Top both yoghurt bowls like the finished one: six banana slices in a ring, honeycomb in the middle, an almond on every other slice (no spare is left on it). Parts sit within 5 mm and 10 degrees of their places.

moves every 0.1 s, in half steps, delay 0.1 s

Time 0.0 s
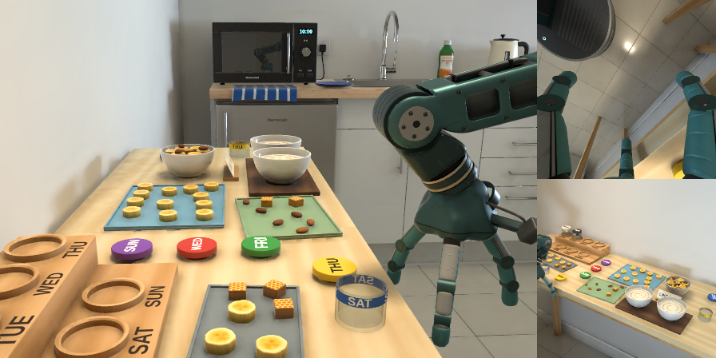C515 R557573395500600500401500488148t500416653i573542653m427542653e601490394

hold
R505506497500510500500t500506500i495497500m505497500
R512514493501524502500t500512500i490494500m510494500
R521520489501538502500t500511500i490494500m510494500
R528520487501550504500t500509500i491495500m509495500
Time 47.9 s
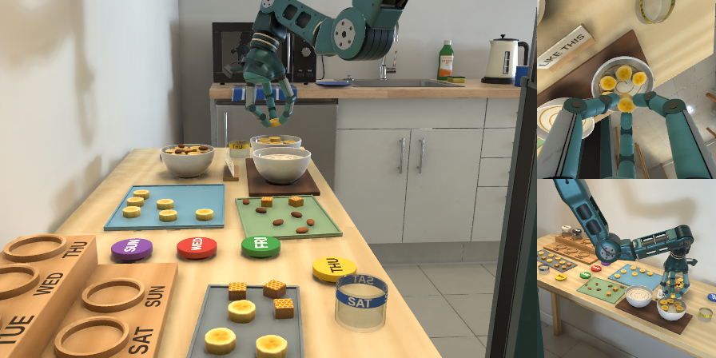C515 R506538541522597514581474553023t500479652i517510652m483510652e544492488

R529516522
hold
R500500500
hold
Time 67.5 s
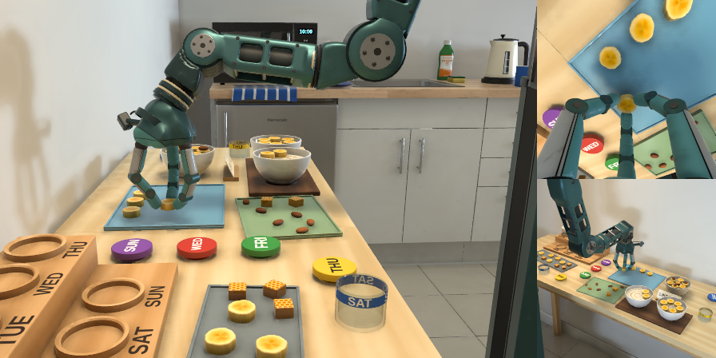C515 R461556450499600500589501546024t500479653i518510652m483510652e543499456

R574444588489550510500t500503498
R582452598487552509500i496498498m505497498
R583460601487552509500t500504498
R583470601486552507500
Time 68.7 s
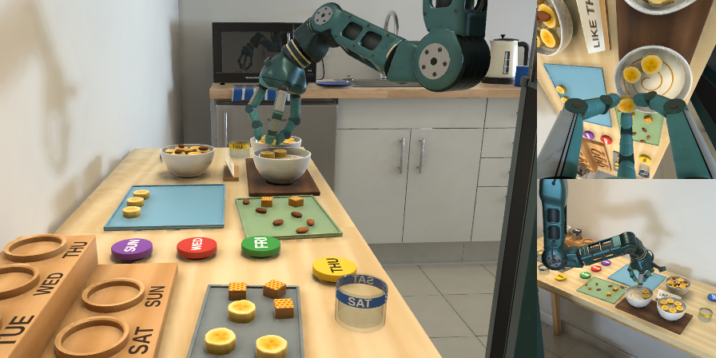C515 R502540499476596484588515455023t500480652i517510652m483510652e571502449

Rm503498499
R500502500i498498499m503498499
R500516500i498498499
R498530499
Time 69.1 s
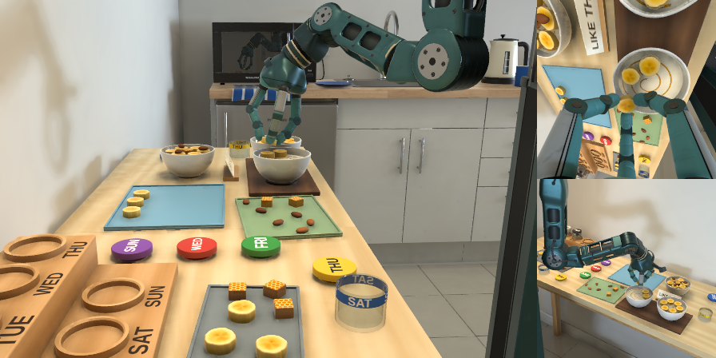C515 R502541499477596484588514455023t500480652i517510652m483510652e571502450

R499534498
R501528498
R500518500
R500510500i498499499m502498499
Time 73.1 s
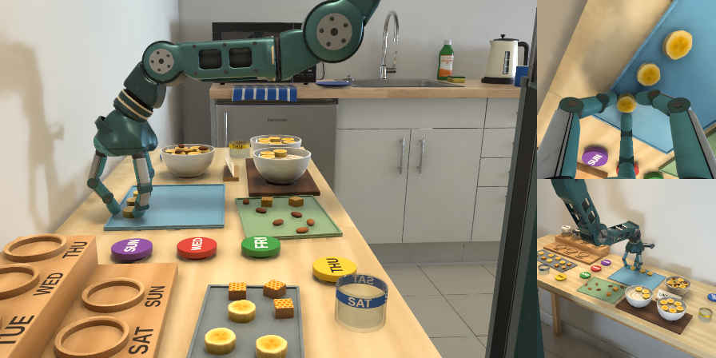C515 R443562453500600500598500519032t500475652i521512651m480512652e526492455

Rt500504500i497498500m504498500
Rt500504500i496498500m504498500
Rt500505500m501499500
Rt500502499i497498499m503498498
Rt500503498i495497497m506497497
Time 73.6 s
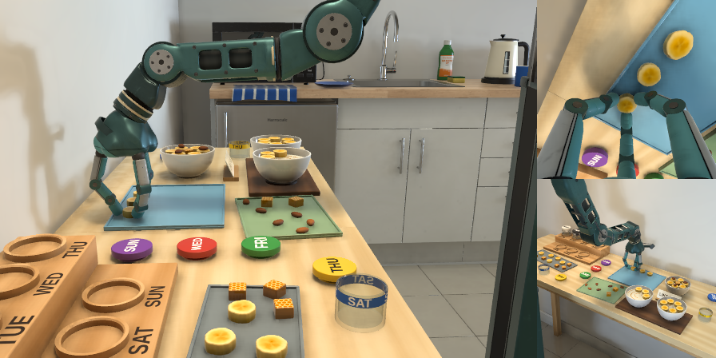C515 R443562453500600500598500519025t500479653i518511653m482510653e526492455

R502498501
R500484500
R503468503
R523454516496498501500
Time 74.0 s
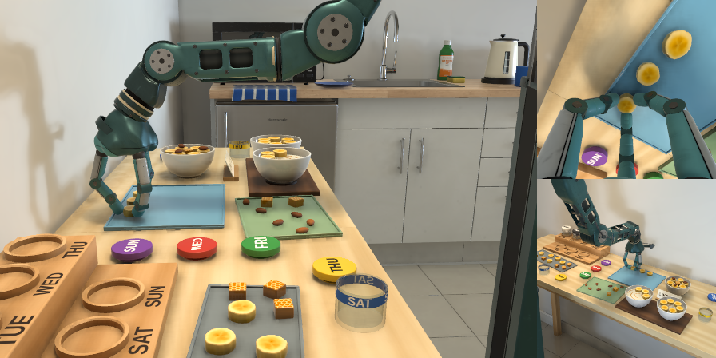C515 R444561453500600500598500519024t500479652i517510652m483510652e526492455

R549446534492494500500
R575446553488492499500
R591448563486490498500
R601456570486490498500
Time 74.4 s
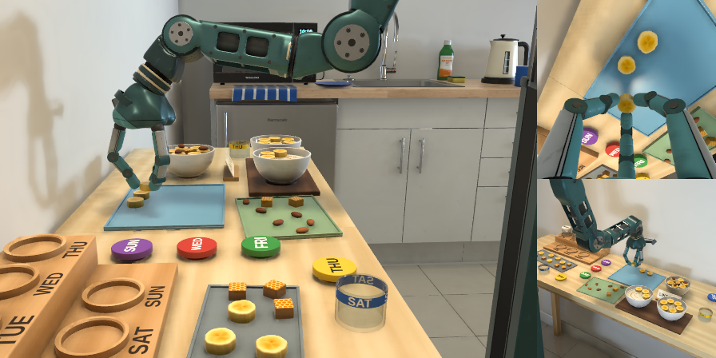C515 R452550459500600495598501522023t500479652i517510652m483510652e535496458

R603462571486488498500
R605468573486488498500
R605472573486490498500
R609478574485490500500
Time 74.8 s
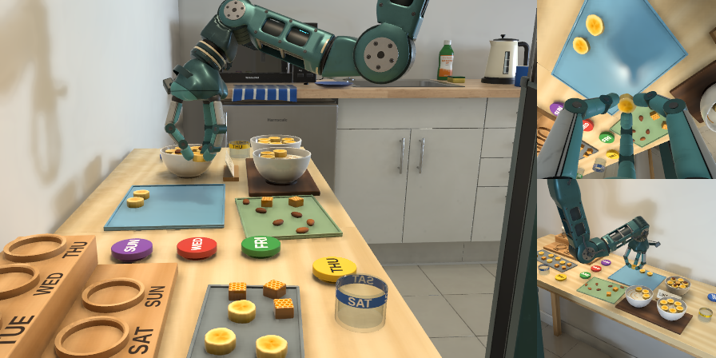C515 R474542473500599485596504529023t500479652i517510652m483510652e550500462

R609484574485490500500
R603492571486490498500
R596500567486490498500
R576510555488492499500
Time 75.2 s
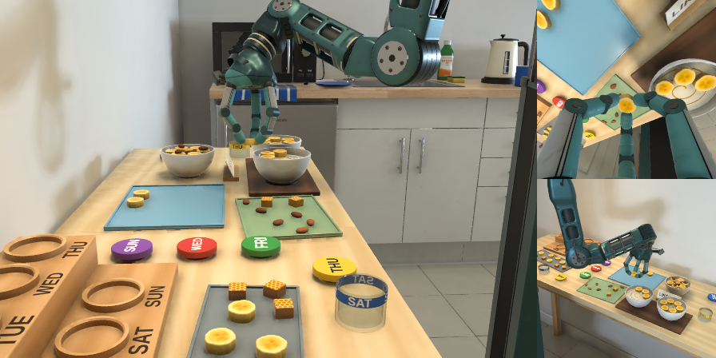C515 R496538488501597475593508535023t500479652i517510652m483510652e558501464

R557516542492494500500
R531512523496496499500
hold
hold
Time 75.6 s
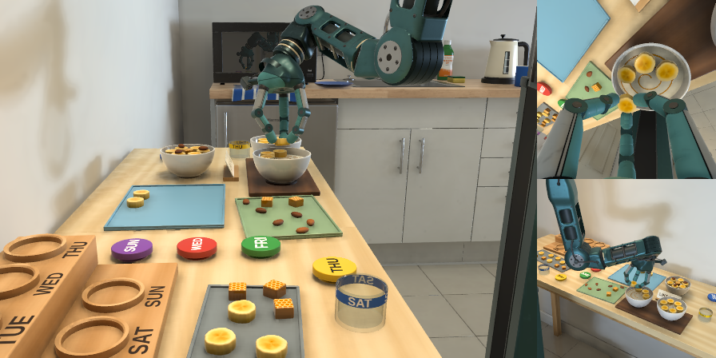C515 R508540496501595469592511539023t500479652i517510652m483510652e559501466

hold
R500516500
R501532498
R501536498
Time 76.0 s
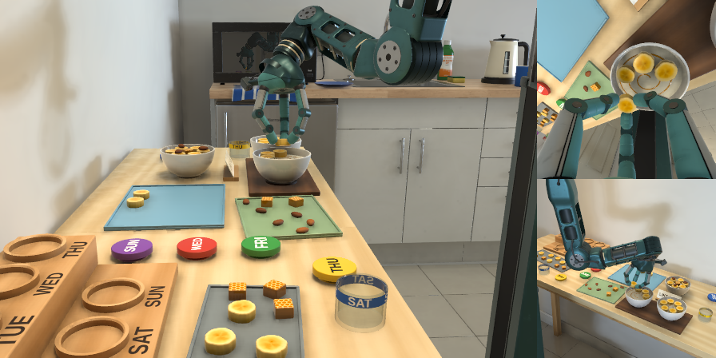C515 R508541496502595469592511539023t500479652i517510652m483510652e559501467

R501526498
R500516500
R500510500i498498499m503498499
Rt500501500i499499500m501499500
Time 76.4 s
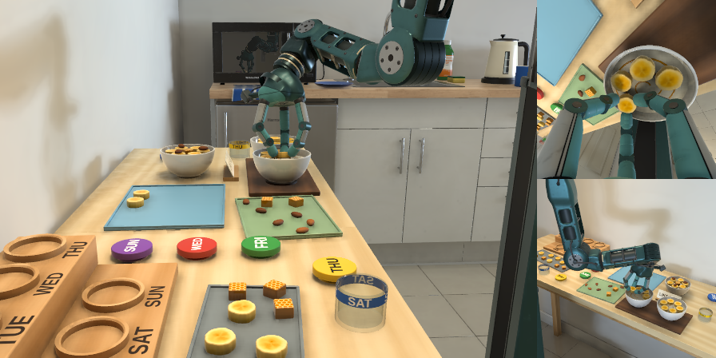C515 R509547496502595469592511539023t500479652i517510652m483510652e560501466

R500502500t500499500i501500500m499500500
Rt500498500i501501500m499501500
Rt500498500i502501500m498501500
Rt500498500i502501500
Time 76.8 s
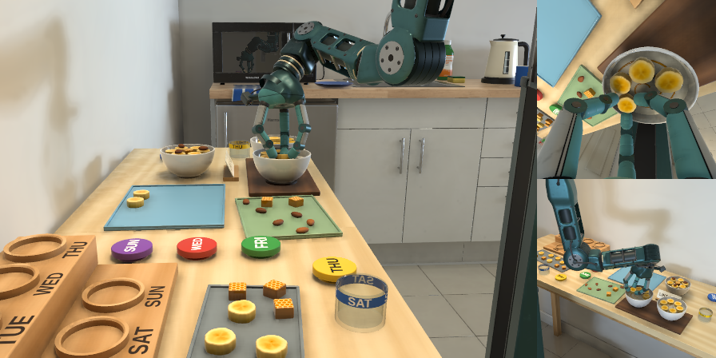C515 R508548496502595469592511539026t500478652i518511652m482510652e560501465

Rm497502500
Rt500499500i502501500
R500496500t500498500i503501500m497502500
R500482500t500497500
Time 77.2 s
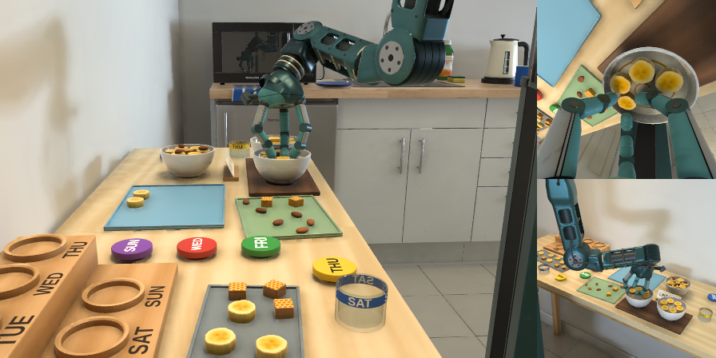C515 R508548496502595469592511539030t500476652i520512652m480512652e560501466

R494468498t500497500i503502500m498501500
R465466491504500499500m498501500
R431474480508500500500
R397490469514500502500
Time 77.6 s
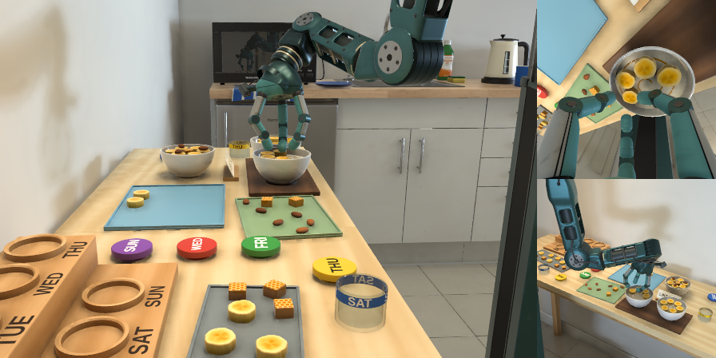C515 R506543495502596470592510539037t500473652i523513652m477513652e559501466

R377504463516500502500
R371516462516500500500
R369520463518500503500
R371526464518502503500
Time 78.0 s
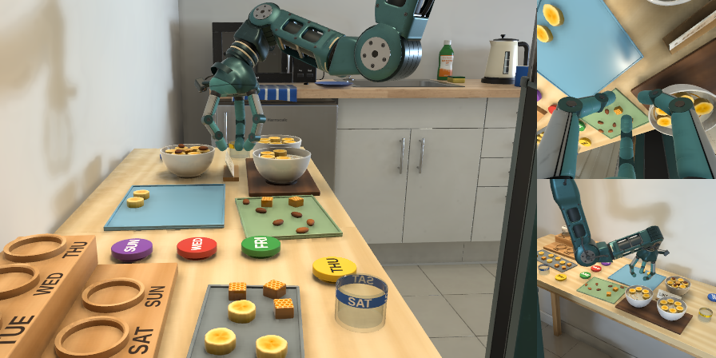C515 R482543489502598481591506540038t500473652i524514652m476514652e549499468

R373530462518502503500
R381534464515500504500
R390536469515500504500
R409536476514500504500
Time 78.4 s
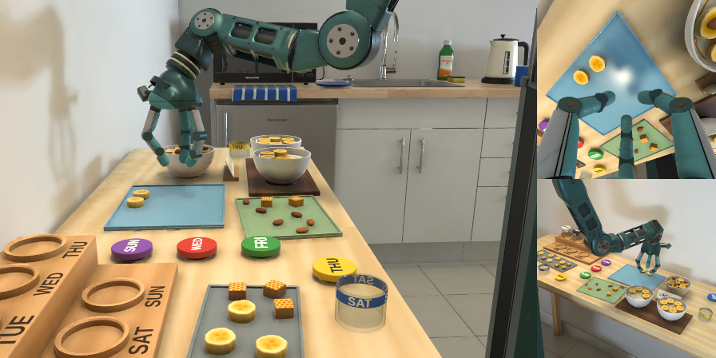C515 R456549481502600493592501540038t500473652i524514652m476514652e533494468

R432530482510500503500
R465518491
R490506497503500503500
hold
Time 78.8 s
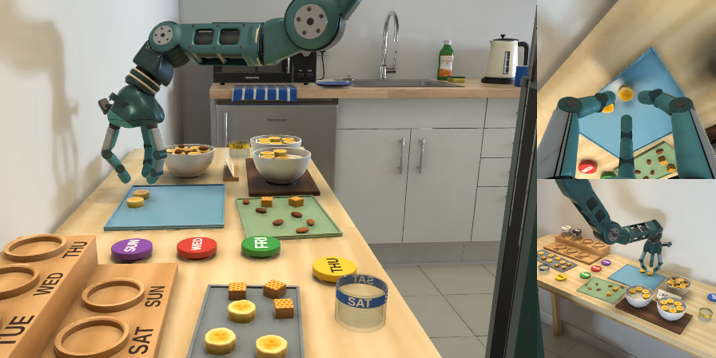C515 R441555477501600499592499540038t500473652i524514652m476514652e520487467

hold
hold
hold
R498502501
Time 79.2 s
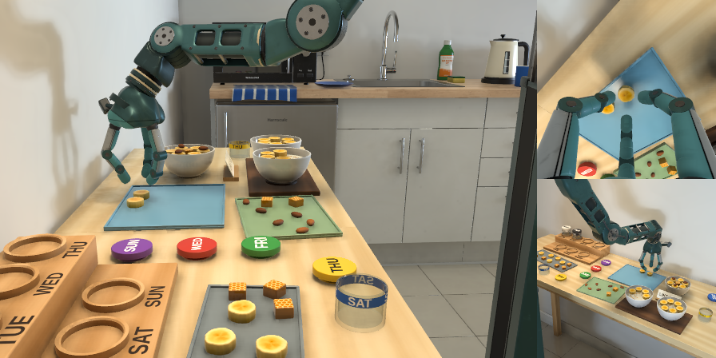C515 R442555477500600500591500540038t500473652i524514652m476514652e521488467

hold
hold
hold
R500514500
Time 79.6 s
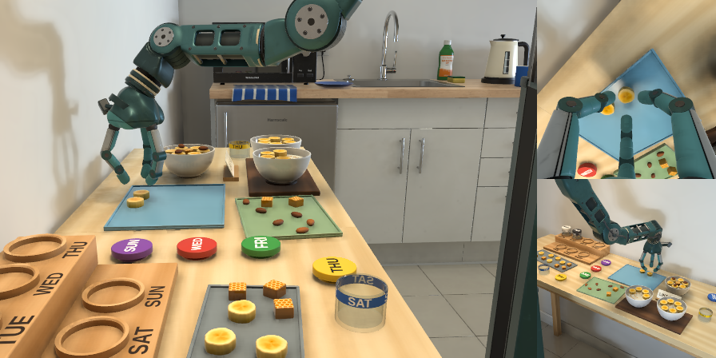C515 R441555478500600500592500540038t500473652i524514652m476514652e521488467

R500528500
R500534500
R500528500t500502500i499499500m502499500
R502518501i497499500m504498499
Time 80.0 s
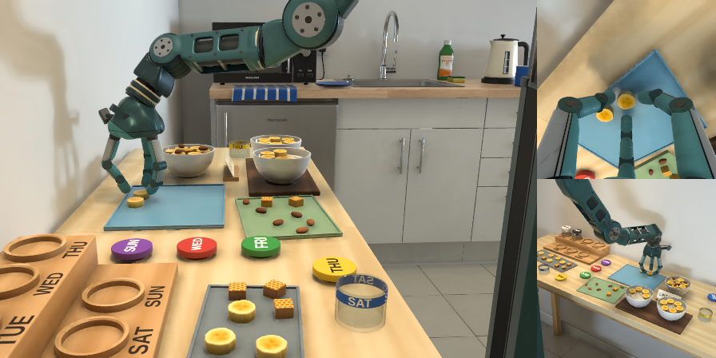C515 R441560478500600500592500540038t500473652i524514652m476514652e520487468

R500510500t500504499i496497499m505497498
Rt500504500i497498500m503498500
Rt500504501i497498501m503498501
Rt500503501
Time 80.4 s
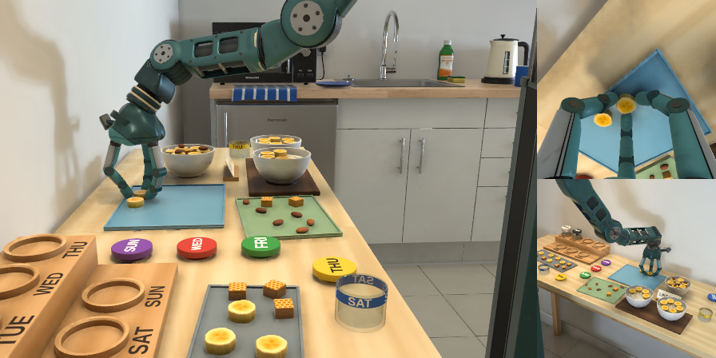C515 R441562478500600500592500540029t500477652i520512652m480511652e519486468

Rt500505500i497498500m504498500
Rt500501500m501499500
Rt500504498i495497498m505497498
Rm505497497
R500498500i496498498
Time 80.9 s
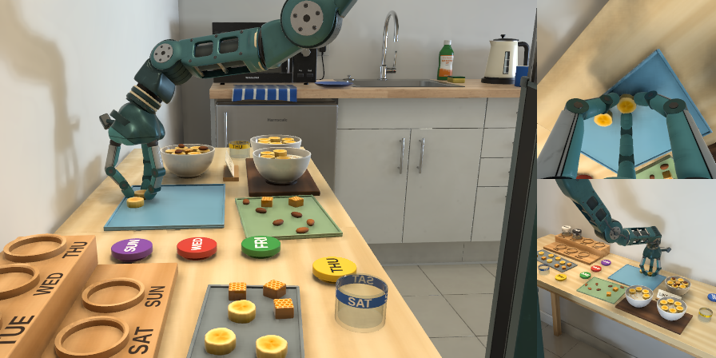C515 R441562478500600500592500540025t500480653i518511653m482510653e519486468

R500484500m504498498
R503468503498502499500
R527454509497510495500
R555448519498520491500
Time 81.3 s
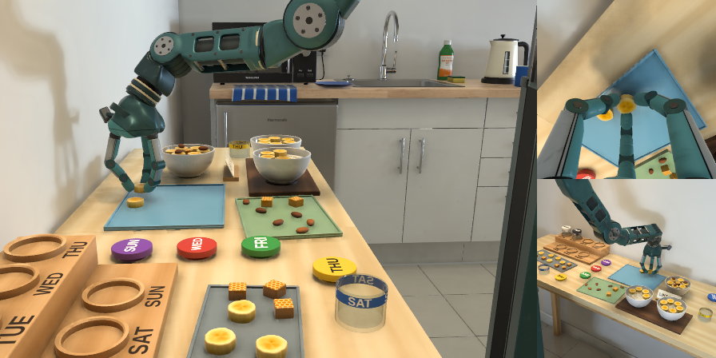C515 R442558478500600500592500539024t500480652i518511652m482510652e520487468

R584446526497528489500
R603448533495534488500i496498498
R613456536495536486500i495497498m505497498
R616462537498536485500t500504499
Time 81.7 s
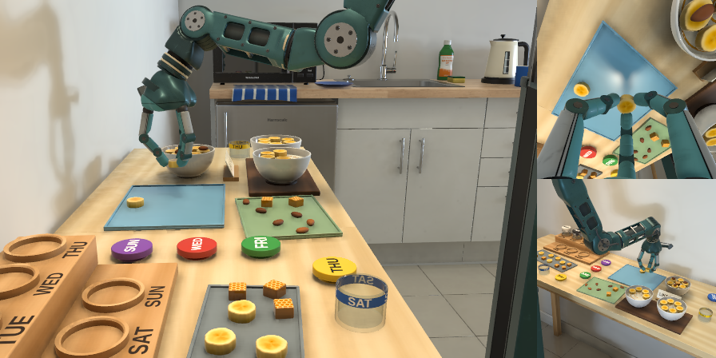C515 R460547484506600496598494519024t500480652i518510652m482510652e533494467

R618468538498536483500
R618472538499536481500
R618478538501536482500
R620484540500534484500
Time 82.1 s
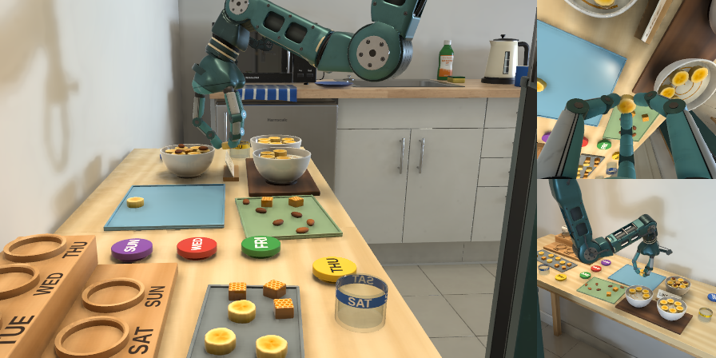C515 R485540491516598492599484494023t500481652i518510652m483510652e547499465

R616492537500532484500
R607500534502530484500
R586508527502524484500
R565514521501518488500
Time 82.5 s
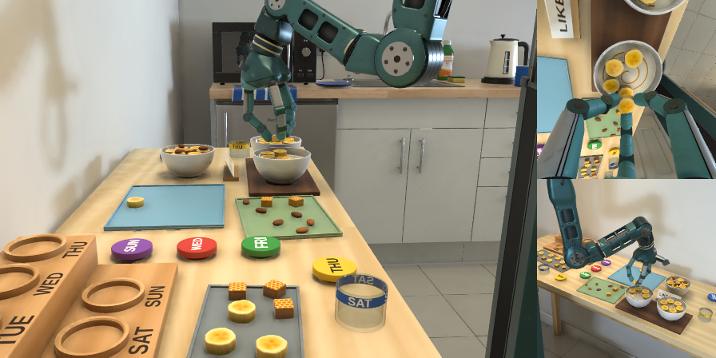C515 R508539498523597488593475472023t500481652i518510652m483510652e558502461

R534512513502510492500
R513506506t500502499i497498499m503498499
hold
hold
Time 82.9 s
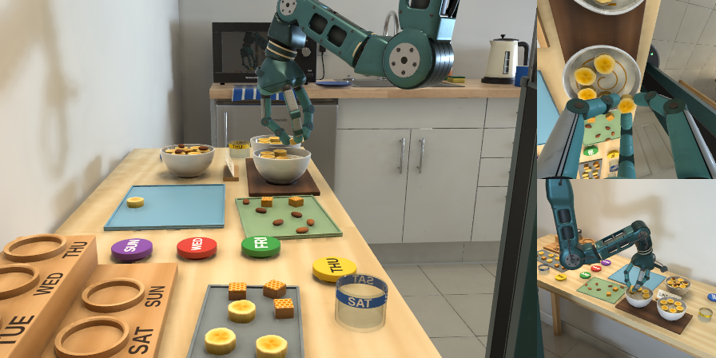C515 R515540500527596487589471466023t500480652i518510652m483510652e561502460

R498516499
R498532499
R501534498
R500526500
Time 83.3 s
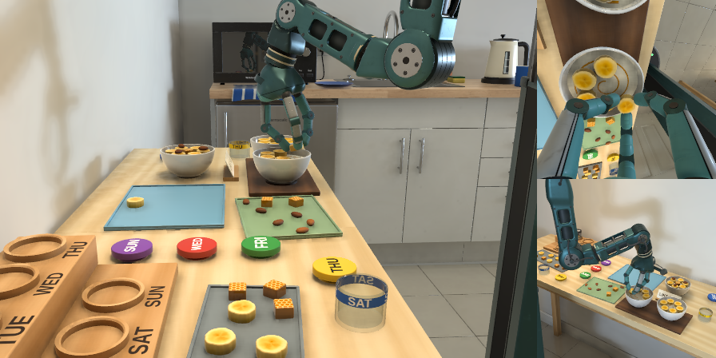C515 R514545500527595487589470466024t500480652i518510652m483510652e562502459

R500518500
R500512500t500502499i497499499m503499499
Rt500501500i499500500m501500500
Rt500499500i501500500m499500500
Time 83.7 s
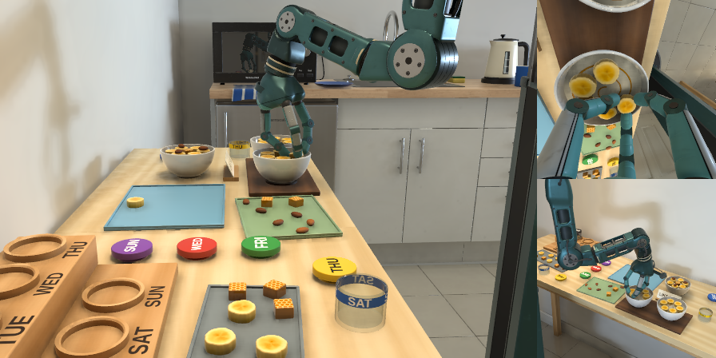C515 R514548500527596487589470466024t500480652i518510652m483510652e563502458

Ri501501500m499501500
Rt500498500i502501500m498501500
Rt500497500i502501500m498501500
hold
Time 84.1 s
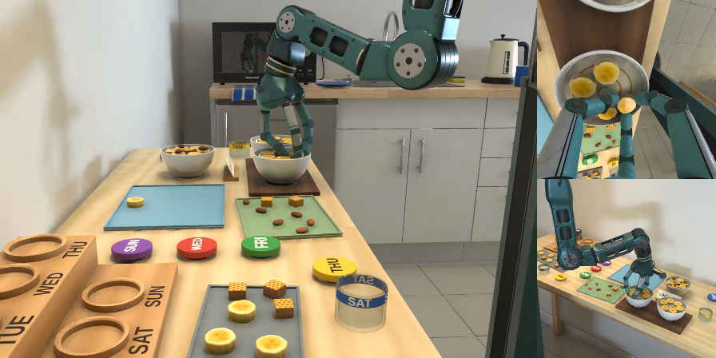C515 R514548500527596487589471466028t500478653i520511653m481511652e563502458

Rt500498500
R500496500t500498500i501501500m498501500
R500482500t500498500i502501500m498501500
R495468497499498502500t500498500m498501500
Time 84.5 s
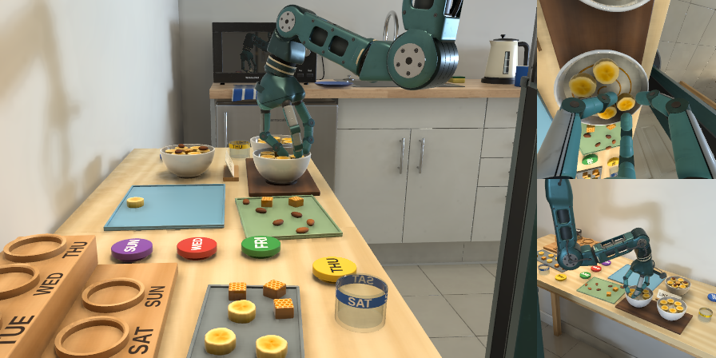C515 R515547500527596487589470466032t500475653i521512653m479512653e563502458

R467466485498490506500t500498500i502501500m498501500
R435474470497480510500m498501500
R408486457497470512500
R392498447496464514500
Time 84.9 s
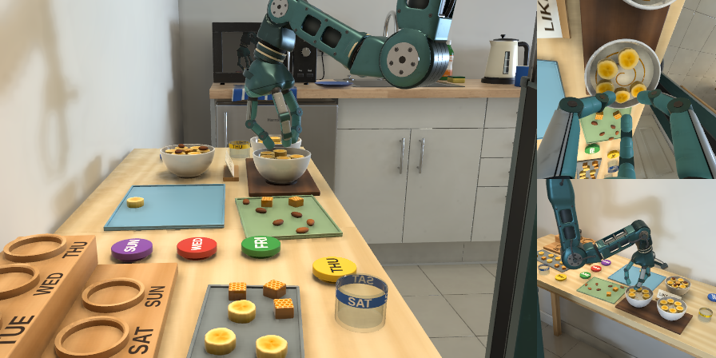C515 R506541496523597489594475475037t500473653i523513653m477513653e560502460

R384508445498462516500
R382514444497462518500
R384518445499462518500
R384520445500460516500
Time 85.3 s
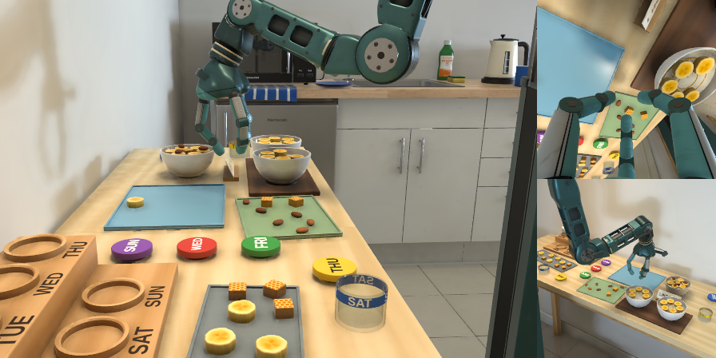C515 R482543485516599493599484502037t500473653i523513653m476514653e550500463

R384524445500460516500
R384528446502462517500
R390532448502464515500
R401532453503464513500
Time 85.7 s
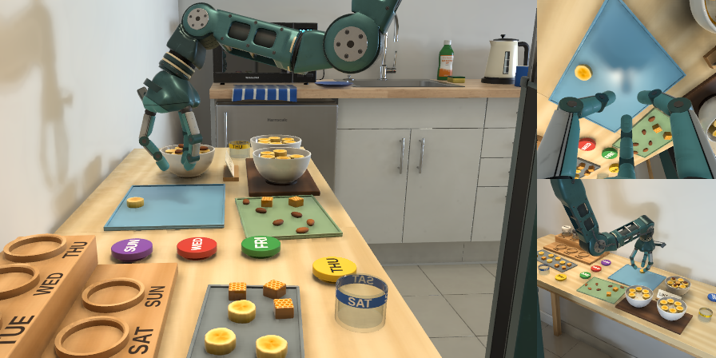C515 R458548473507600497595494530037t500473653i523513653m476514653e536496463

R419530462503470511500
R441528474504478509500
R468518487500488506500
hold
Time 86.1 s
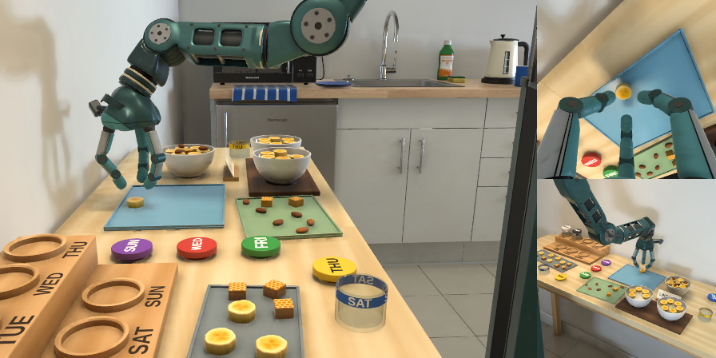C515 R442554466501600500588499548037t500473653i523513653m476514653e522489463

R499500502
hold
R500502500
R500516500
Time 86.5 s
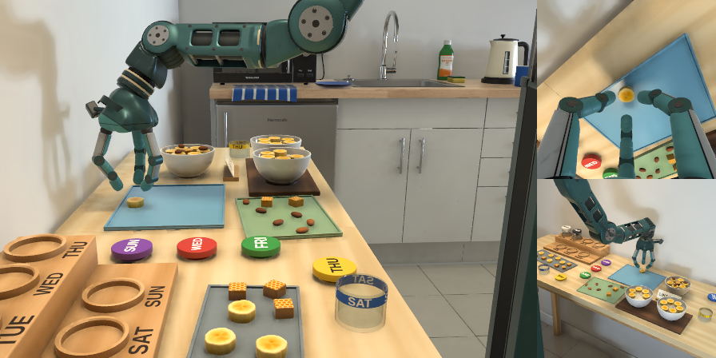C515 R441554466500600500588500548037t500473653i523513653m476514653e521489463

R502530501
R502532501
R500526500t500501500i499500500m501500500
R500518500t500504498i495497498m505497498
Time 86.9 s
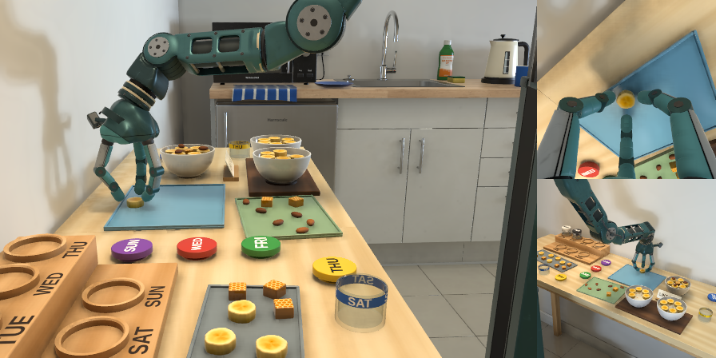C515 R442560466501600500588500548037t500473653i523513653m476514653e521488463

R500512500t500503500i498499500m502499500
Rt500505500i496498500m504498500
Ri497498501
Rt500505500i496498500m504498500
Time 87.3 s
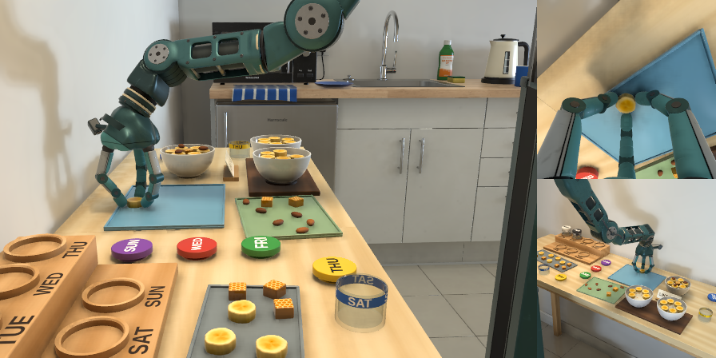C515 R442562466500600500588500548029t500478652i520512652m480512652e520488463

Rt500504500i496497500m504498500
Rt500501500i499499500m501500500
Rt500503498i495497497m504497497
Rt500504498i493496497m506497497
R500498500i494497497
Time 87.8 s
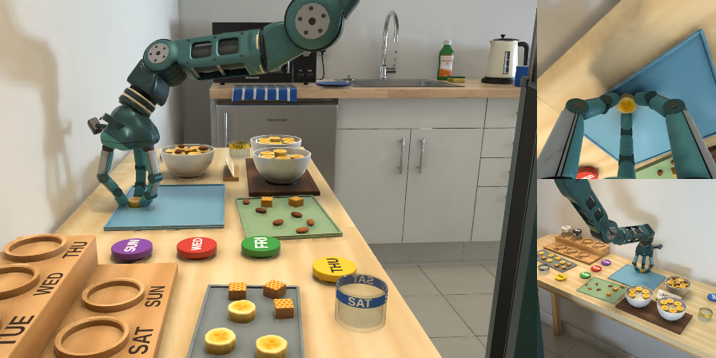C515 R442562466500600500588500548025t500479653i518510653m481511652e520488463

R500484500
R503466503502500501500m504497498
R527452515502500499500
R554446531504500493500
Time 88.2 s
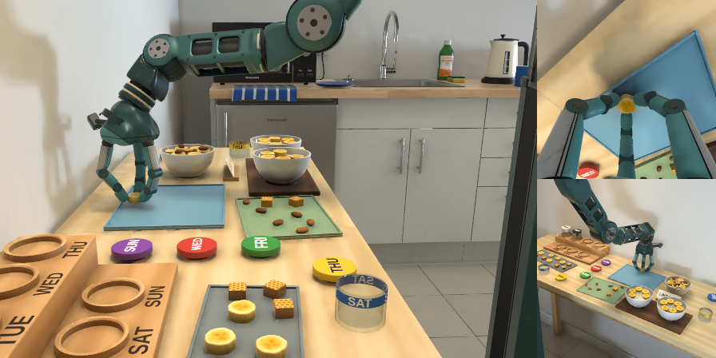C515 R442559466500600500588500548024t500480652i517510652m482510652e521488463

R585446547507500489500
R603448558507500489500
R613456565507500487500
R615460568507500487500
